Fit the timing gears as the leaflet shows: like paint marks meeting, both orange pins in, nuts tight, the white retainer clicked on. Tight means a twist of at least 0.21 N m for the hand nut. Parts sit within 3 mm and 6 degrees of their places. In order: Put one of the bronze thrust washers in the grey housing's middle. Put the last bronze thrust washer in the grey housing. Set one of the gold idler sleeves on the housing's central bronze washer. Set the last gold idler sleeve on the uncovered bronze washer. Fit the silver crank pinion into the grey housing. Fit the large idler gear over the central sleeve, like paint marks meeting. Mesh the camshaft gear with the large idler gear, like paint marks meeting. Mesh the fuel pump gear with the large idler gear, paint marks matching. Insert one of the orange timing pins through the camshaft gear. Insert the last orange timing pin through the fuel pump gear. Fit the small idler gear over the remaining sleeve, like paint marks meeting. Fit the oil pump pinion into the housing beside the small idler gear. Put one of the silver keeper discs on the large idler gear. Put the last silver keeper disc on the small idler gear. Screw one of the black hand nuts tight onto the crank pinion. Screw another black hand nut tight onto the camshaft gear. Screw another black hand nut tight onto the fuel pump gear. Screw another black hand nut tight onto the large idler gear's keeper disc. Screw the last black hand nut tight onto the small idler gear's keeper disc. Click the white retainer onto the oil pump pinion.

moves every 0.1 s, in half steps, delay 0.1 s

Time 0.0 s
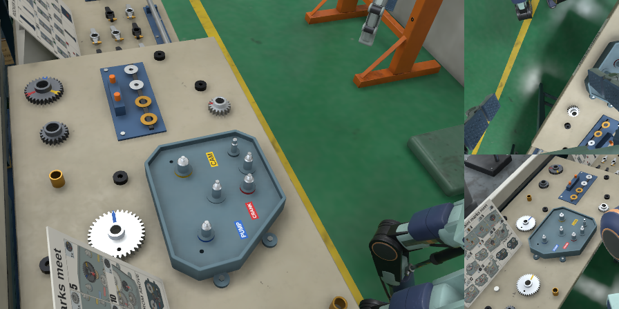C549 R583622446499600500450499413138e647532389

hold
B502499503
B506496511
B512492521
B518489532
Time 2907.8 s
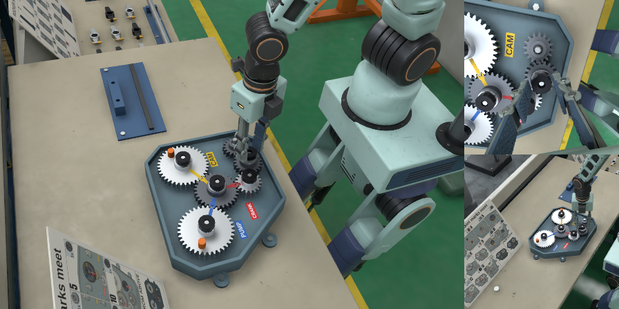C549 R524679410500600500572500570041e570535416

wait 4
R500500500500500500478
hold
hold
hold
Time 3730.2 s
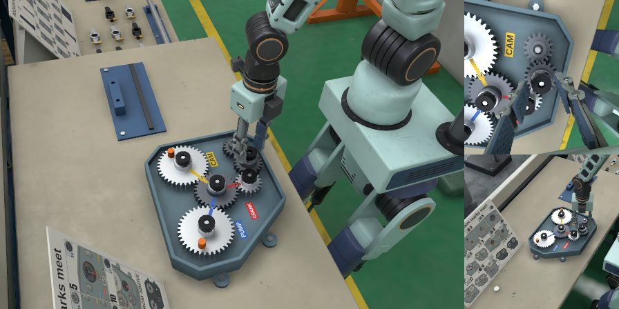C549 R524679410500600500572500570045e570535416

hold
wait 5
R500500500500500500478
hold
hold
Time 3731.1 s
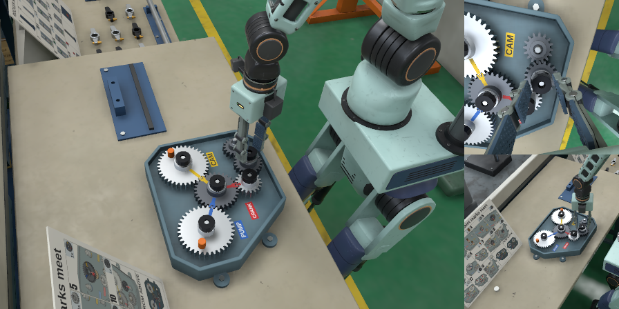C549 R524679410500600500572500570037e570535416

hold
hold
hold
hold
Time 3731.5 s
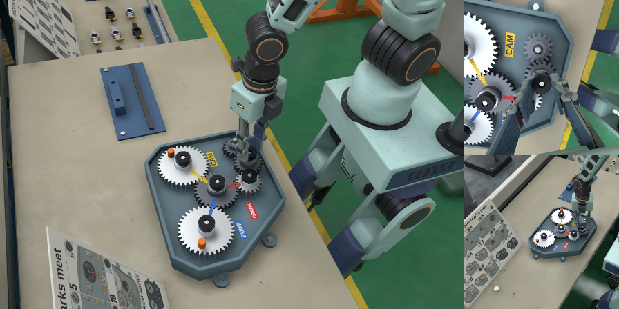C549 R524679410500600500572500570031e570535416

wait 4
R500500500500500500515
R500500500500500500509
hold
hold
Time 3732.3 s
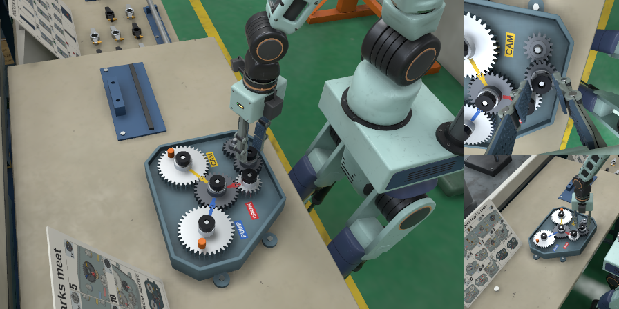C549 R524679410500600500572500570045e570535416

hold
hold
hold
hold
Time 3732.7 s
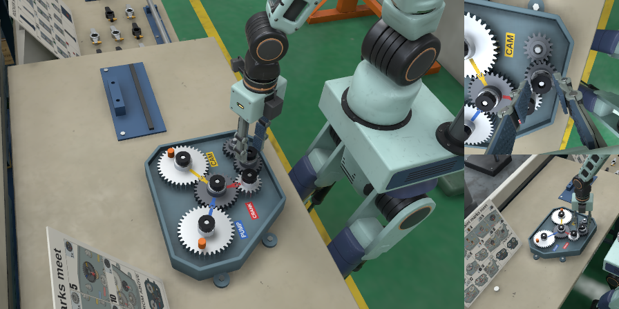C549 R524679410500600500572500570040e570535416

hold
hold
hold
hold
R500500500500500500478
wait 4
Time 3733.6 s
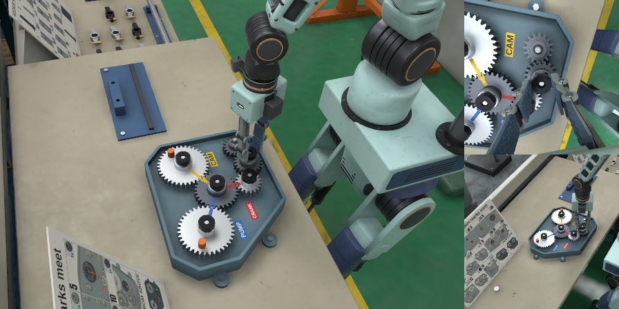C549 R524679410500600500572500570032e570535416

hold
hold
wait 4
R500500500500500500515
R500500500500500500509
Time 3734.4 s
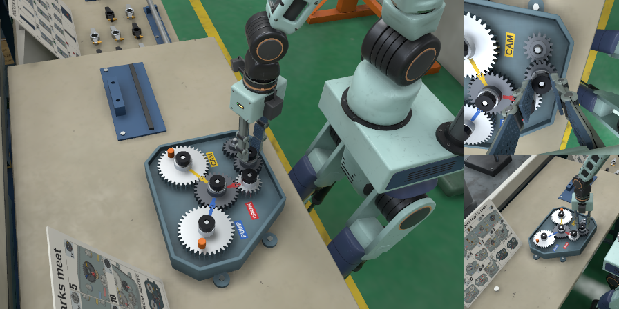C549 R524679410500600500572500570031e570535416

hold
hold
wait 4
R500500500500500500478
hold
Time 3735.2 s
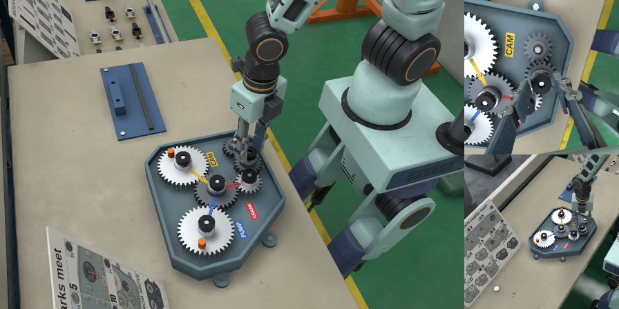C549 R524679410500600500572500570040e570535416

hold
hold
hold
hold
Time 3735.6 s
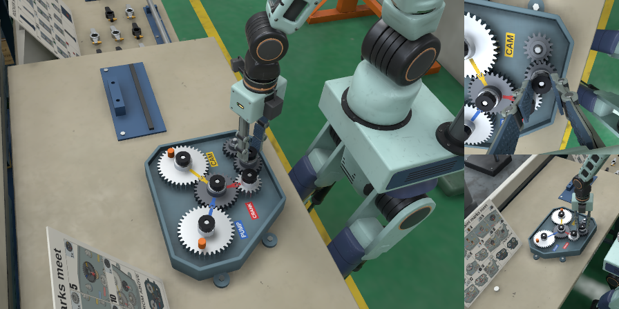C549 R524679410500600500572500570032e570535416

hold
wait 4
R500500500500500500514
R500500500500500500509
hold
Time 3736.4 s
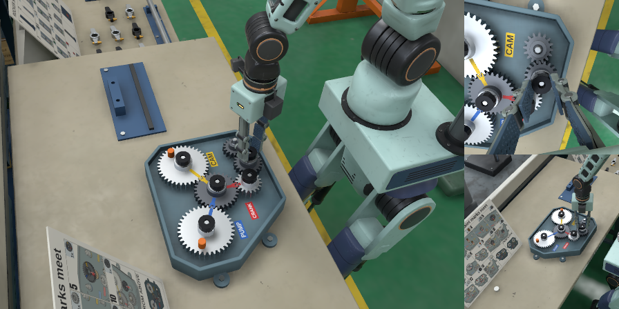C549 R524679410500600500572500570033e570535416

hold
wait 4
R500500500500500500478
hold
hold
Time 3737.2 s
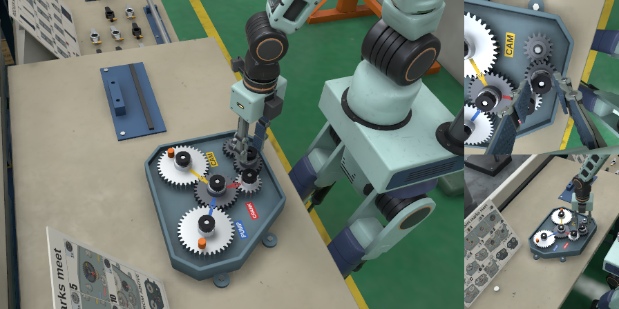C549 R524679410500600500572500570039e570535416

hold
hold
hold
hold
